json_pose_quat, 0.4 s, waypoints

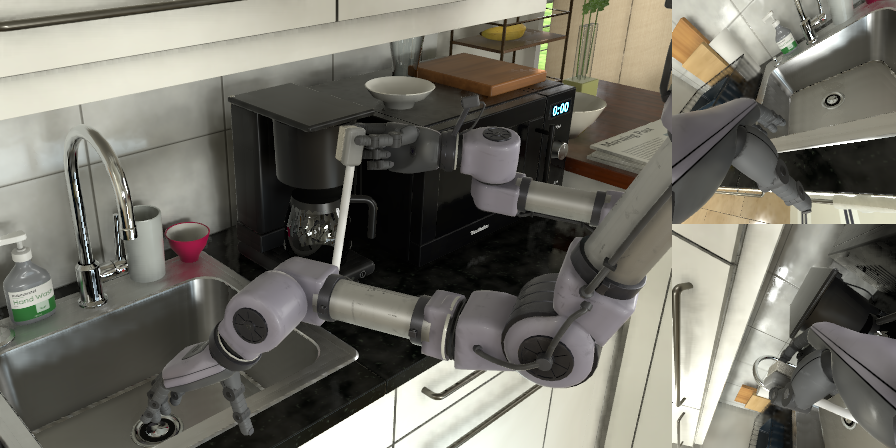R 533 -159 342, 61 78 13, 79 -60 -16, 18, tips 15 23 124, 22 69 125, 5 44 71, -11 41 63, -27 39 56. L 581 220 73, 0 0 -100, -100 0 0, 96, tips 15 12 123, 26 -105 124, 5 -106 125, -16 -106 122, -40 -102 103. Base. Camera 114 859 725, 36 -82 -43, -91 -41 0
{"right": {"position": [0.533, -0.159, 0.342], "rotation": [0.381, -0.614, -0.239, -0.648], "gripper": 0.018, "thumb": [0.015, 0.023, 0.124], "index": [0.022, 0.069, 0.125], "middle": [0.005, 0.044, 0.071], "ring": [-0.011, 0.041, 0.063], "little": [-0.027, 0.039, 0.056]}, "left": {"position": [0.581, 0.220, 0.073], "rotation": [0.000, 0.707, -0.707, 0.001], "gripper": 0.096, "thumb": [0.015, 0.012, 0.123], "index": [0.026, -0.105, 0.124], "middle": [0.005, -0.106, 0.125], "ring": [-0.016, -0.106, 0.122], "little": [-0.040, -0.102, 0.103]}, "base": [0.000, 0.000, 0.000]}

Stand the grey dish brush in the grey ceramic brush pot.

{"right": {"position": [0.534, -0.159, 0.342], "rotation": [0.382, -0.614, -0.240, -0.648], "gripper": 0.003, "thumb": [0.016, 0.027, 0.124], "index": [0.022, 0.065, 0.125], "middle": [0.005, 0.044, 0.070]}, "left": {"position": [0.583, 0.220, 0.074], "rotation": [0.000, 0.707, -0.707, 0.000]}, "base": [0.080, -0.014, 0.201]}
